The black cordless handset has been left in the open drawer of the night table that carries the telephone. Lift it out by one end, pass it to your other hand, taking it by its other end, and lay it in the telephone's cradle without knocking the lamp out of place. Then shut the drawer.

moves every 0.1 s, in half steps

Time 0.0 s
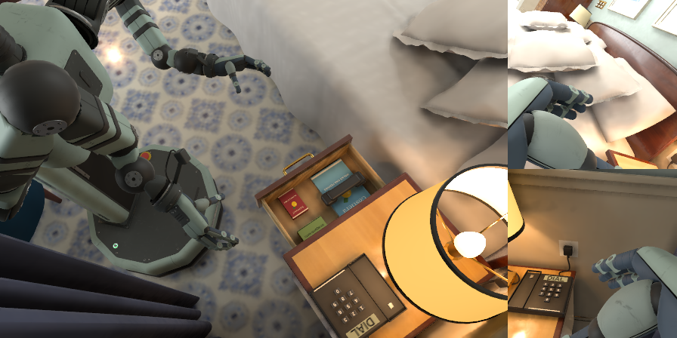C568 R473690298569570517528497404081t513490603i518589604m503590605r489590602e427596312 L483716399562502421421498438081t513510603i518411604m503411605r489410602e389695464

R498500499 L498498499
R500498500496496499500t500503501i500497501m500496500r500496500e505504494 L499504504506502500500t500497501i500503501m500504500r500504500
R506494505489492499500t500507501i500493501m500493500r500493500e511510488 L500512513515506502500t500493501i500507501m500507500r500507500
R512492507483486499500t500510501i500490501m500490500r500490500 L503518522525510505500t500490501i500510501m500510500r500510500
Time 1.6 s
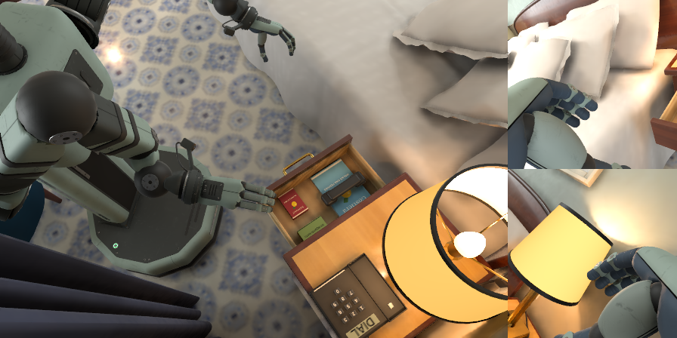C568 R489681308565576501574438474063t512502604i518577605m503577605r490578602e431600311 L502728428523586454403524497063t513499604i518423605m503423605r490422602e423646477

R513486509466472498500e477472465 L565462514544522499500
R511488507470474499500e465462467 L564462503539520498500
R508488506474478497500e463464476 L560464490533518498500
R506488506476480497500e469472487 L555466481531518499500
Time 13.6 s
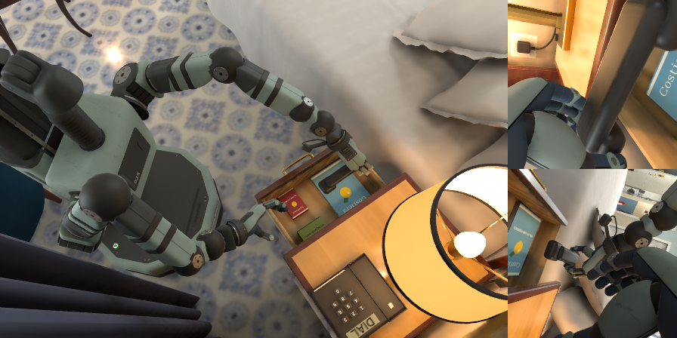C568 R497746309579560487521495598063t513502604i518577605m503577605r490578602e417666303 L557768357545588517453507588038t512488604i517437605m503437605r489437602e466700401

R503500522 L466458444500534494500
R505500530 L464472436501538491500
R504500534e500500515 L465474433501538491500
R506500540e497498505 L465474435500536492500
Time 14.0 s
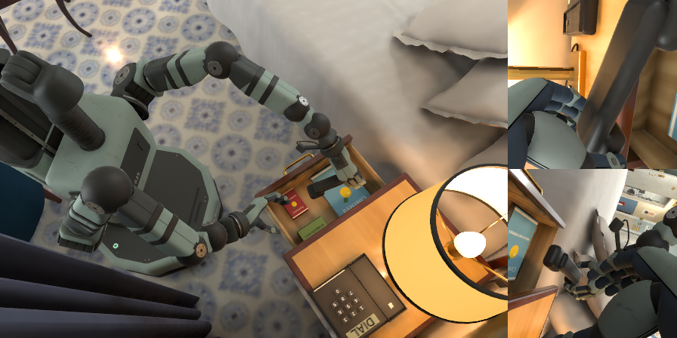C568 R498747314579560486521495598063t513502604i518577605m503577605r490578602e417666307 L551762346552585507475507596038t512488604i517437605m503437605r489437602e464696400

R507502544e498498499 L465474435500536492500t501465488
R506500540e497498497 L466476437502536493500
R504500534e498500494 L467476439502536493500
R502500529500498500500e502502493 L470478444500532494500
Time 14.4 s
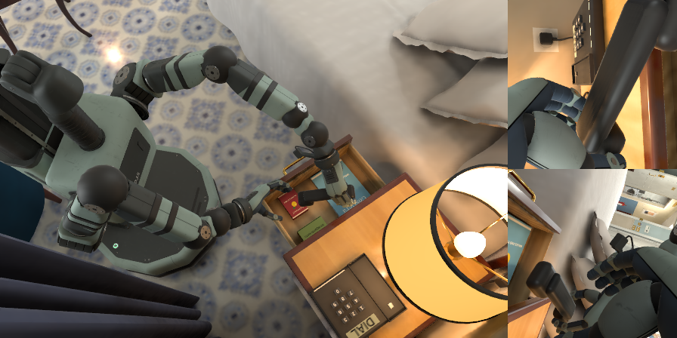C568 R500747323579560486521495598063t513502604i518577605m503577605r490578602e416665307 L543756330557582492505507600038t512487604i517437605m503437605r489436602e464695397

R503500524e503502495 L475480451500528494500
L481484464501522496500
R499498504 L484488474499516498500
L490492486
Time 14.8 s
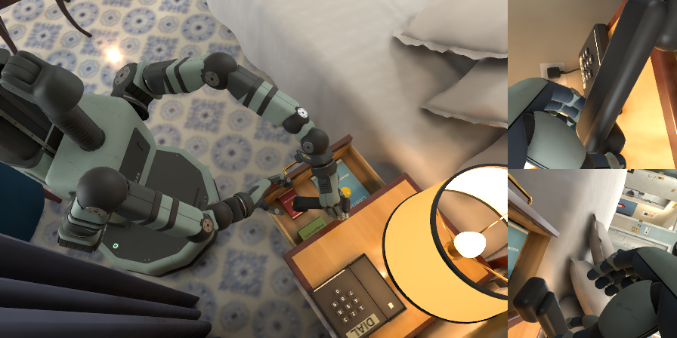C568 R500747326579560487520495598063t513502604i518577605m503577605r490578602e416665306 L539753321558580482522506597038t512487604i517437605m503437605r489436602e464697393

hold
hold
L498498501500500500500
R500502500499500498500
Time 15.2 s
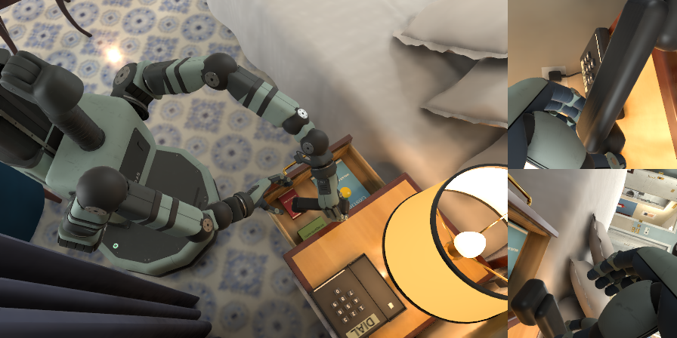C568 R501747327579560487520495598063t513502604i518577605m503577605r490578602e416665306 L539753320557580481523506597038t512487604i517437605m503437605r489436602e464697393

R506512500498500494500
R515526500497498490500
R525538501496496487500
R535544498495498485500
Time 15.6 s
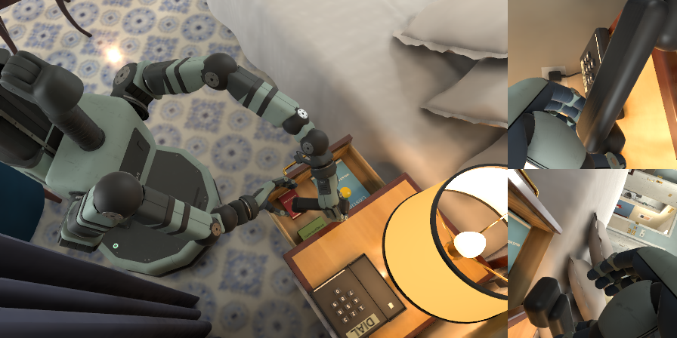C568 R505754327583554487518495598063t513502604i518577605m503577605r490578602e422670305 L539753320557580481523506597038t512487604i517437605m503437605r489436602e464697393

R539540496496498487500
R539534496498498492500 Lt500466489
R532524496
R524514495499500498500
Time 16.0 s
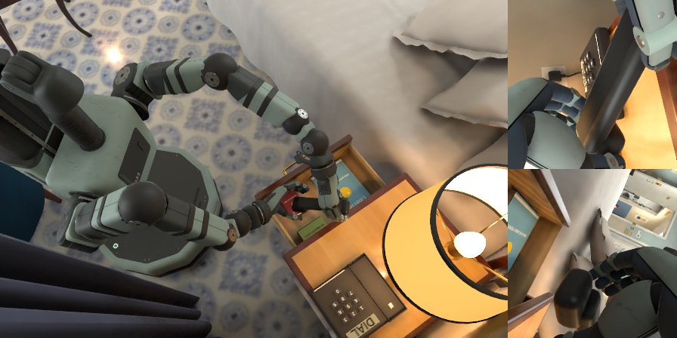C568 R513760326586549488516496599063t513502604i518577605m503577605r490578602e431678303 L539753320557580481523506597038t511487604i517437605m503437605r489436602e464697393

R511506496
R504502499
hold
hold
R498494507t500502500i500497500m500498500r500498500
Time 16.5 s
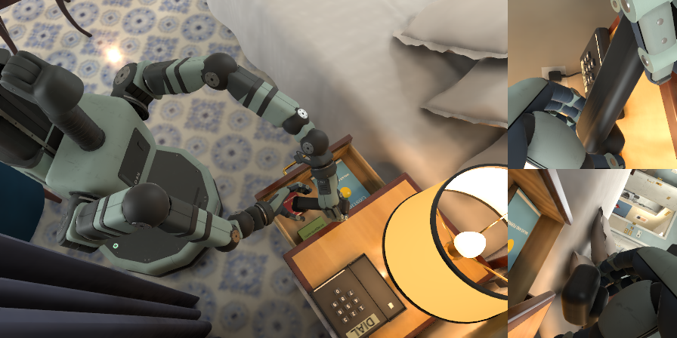C568 R514761326586549488516496599063t513502604i518577605m503577605r490578602e432680303 L539753320557580481523506597038t511487604i517437605m503437605r489436602e464697393

R495490512t500505500i500494500m500495500r500495500
Rt500505500
R497496503t500505500i500494500m500495500r500495500
Rt500505500i500495500m500495500r500495500 L498498501
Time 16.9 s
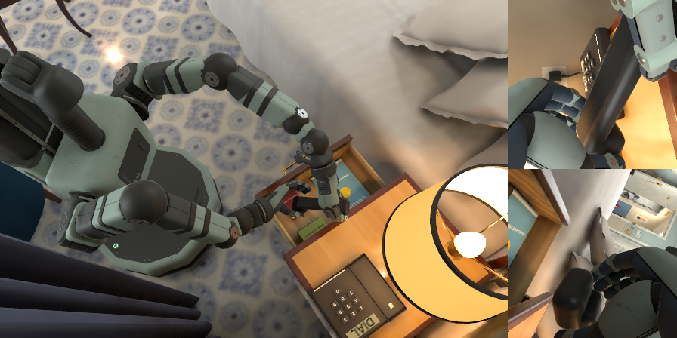C568 R514760327586549488517496599053t513506604i518571605m503572605r490573602e431679304 L539753320557580481523506597038t511487604i517437605m503437605r489436602e464697393

Rt500505500i500495500m500495500r500495500
Rt500504500i500495500m500495500r500495500
Rt500504500i500495500m500495500r500495500
Rt500504500i500495500m500495500r500495500
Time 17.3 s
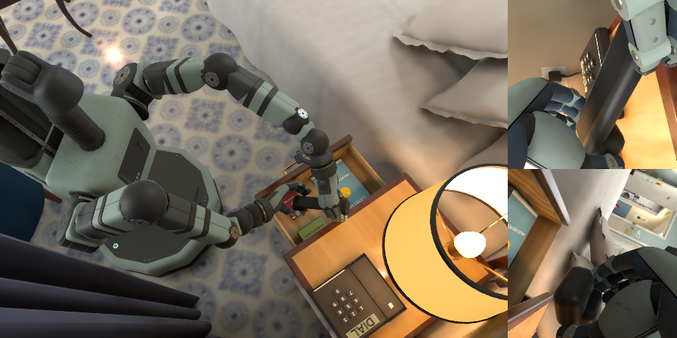C568 R514760328586549488517496599044t513510604i518565605m503567605r490568602e431679304 L539753320557580481523506597038t510487604i517437605m503437605r489436602e464697393

Rt500499500i500501500m500495500r500495500 Lt503465489
Rt500501500i500499500m500499500r500494500
Rt501515498i500493499m500497499
Rt502528494i500485497m500494498 L498498501t502473493i500515496m501508498r500504500
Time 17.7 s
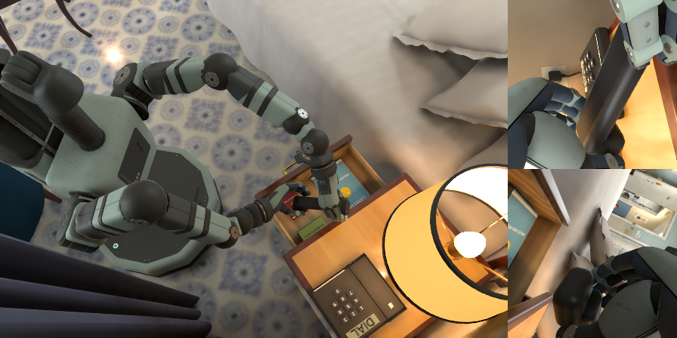C568 R514760328586549488516496599041t513510605i518564605m503564606r490560602e431679304 L539753320557580481523506597038t511487604i517437605m503437605r489436602e464697393

Rt503535490i499481495m500490497 Lt500491499i500505499m500503500r500501500
Rr500494498 Lt500501500i500499500m499500500r500499500
Rt503534489i499479494m500488496 Lm500499500
Li500499500r500499500
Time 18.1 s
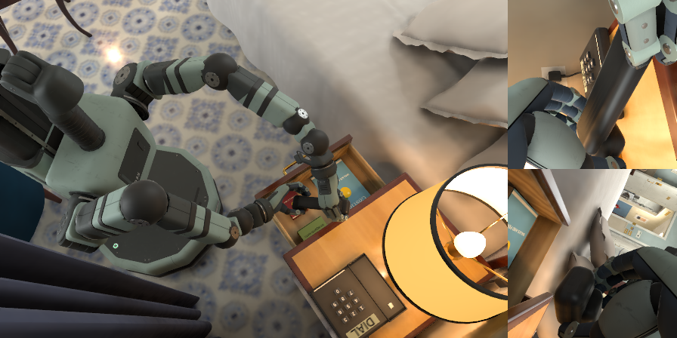C568 R514760328586549488516496599039t513513604i517563605m503564605r489560602e431679304 L539753320557580481523506597041t511490604i517436605m503436605r489435602e464697393

Rm501488497 Lt500500499i500499500m500499500r500499500
Rr501496499 Lt500502500i500497500m500497500r500497500
Lt501506500i500493500m500493500r500493500
Lt501507500i500491500m500491500r500491500
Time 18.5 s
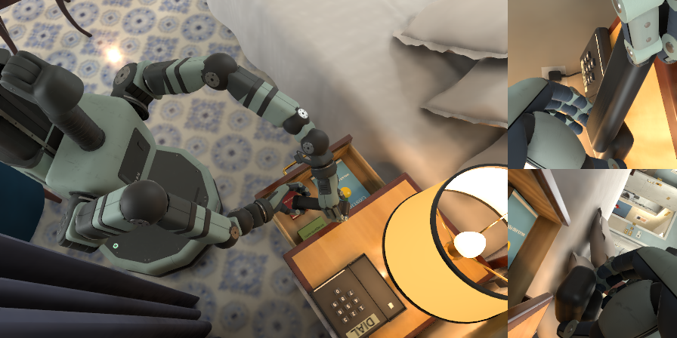C568 R514760328586549488516496599038t514513604i517563605m504564605r490559601e431679304 L539753320557580481523506597048t511492604i517432606m503432605r489431602e464697393

Lt502507500i500490500m500490500r500490500
hold
Rt500534489r500497500 Lm500497500r500497500
hold
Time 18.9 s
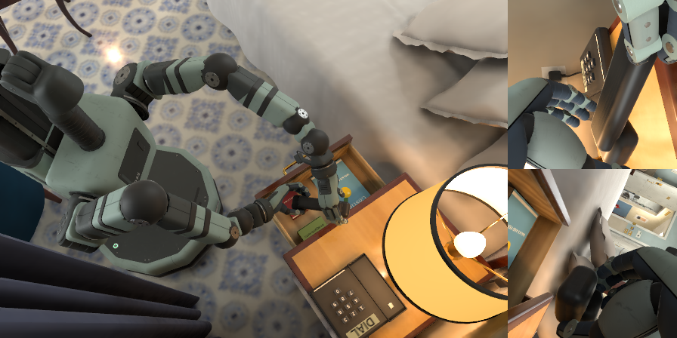C568 R514760328586549488516496599038t514513605i517563605m504564606r490558601e431679304 L539753320557580481523506597063t512499604i517423606m503423606r489422602e464697393

Lr500501500
hold
hold
L499480502
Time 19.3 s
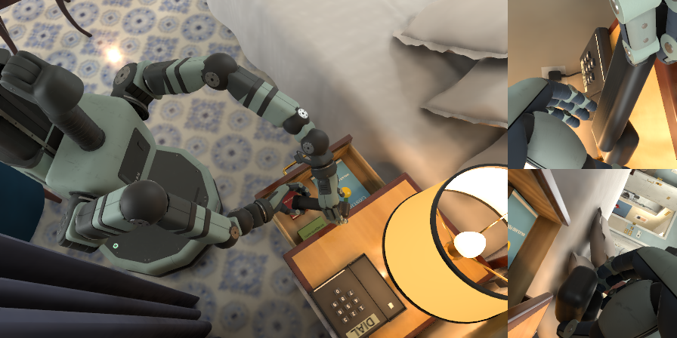C568 R514760328586549488517496599038t514513605i517563605m504564606r489558602e431679304 L539752320557580482523506597064t513499604i517423606m503422606r489422602e464697393

L498460507
Rt499534489m500488496r500496499 L498440513
R500498500 L497434524496498501500
R506496494500504500500 L489448552489494505500
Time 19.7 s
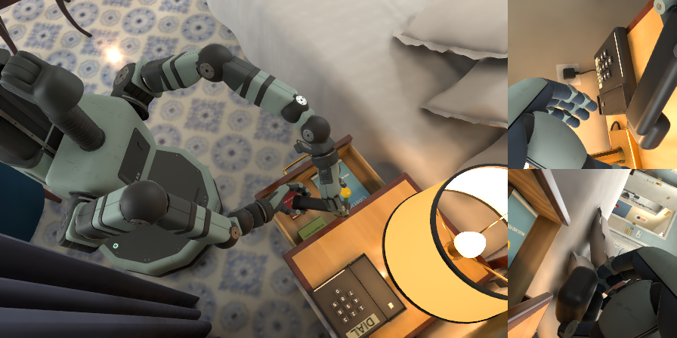C568 R514760327586549488516496599038t513513604i517563605m503564606r489558602e431679304 L539742323557580481522507597064t513499604i517423606m503422606r489422602e462692396

R512494486500508500500 L475474577483488512500
R519492480500512500500 L458502582478484515500
R523490472500516500500 L444522570476484516500
R528490468501518502500 L434536558474484518500
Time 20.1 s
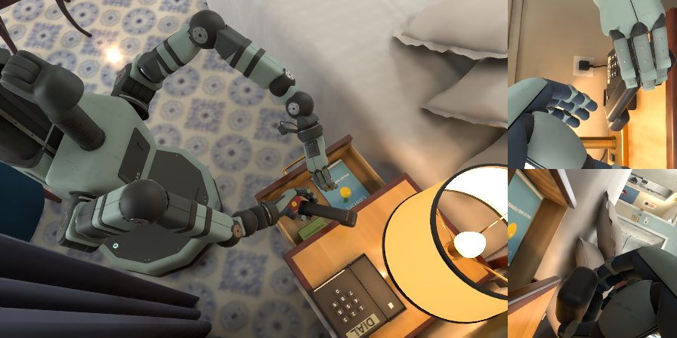C568 R519758322584550479527496596038t513513604i517563605m503564606r489558602e431679304 L529742341551582473509527596064t513499604i517423606m503422606r489422602e457684415

R531490465501518502500 L430544551474484518500e487508588
R536490460501522502500 L429548547474484516500
R539490457501524502500 L428548545474482516500
R541492456499524502500 L428548545474482518500
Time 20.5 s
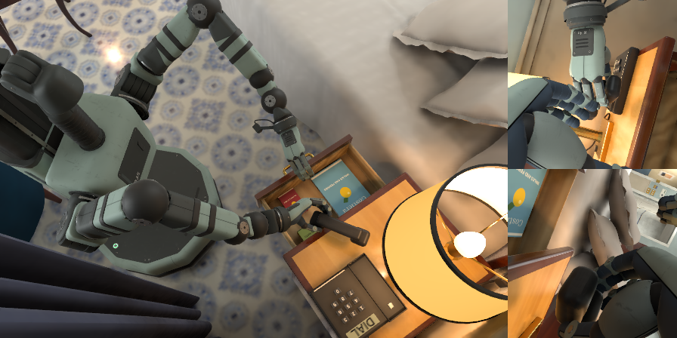C568 R527757313578552466542496591038t513513604i517563605m503564606r489558602e432679304 L513753351545581462492546589064t513499604i517423606m503422606r489422602e454687433

R540492454498524501500 L428548545476484518500
R540492454500524500500 L429550547476484518500
R540494454501524502500 L431552546474484516500
R542494454499524502500t499534489 L434558543474484516500
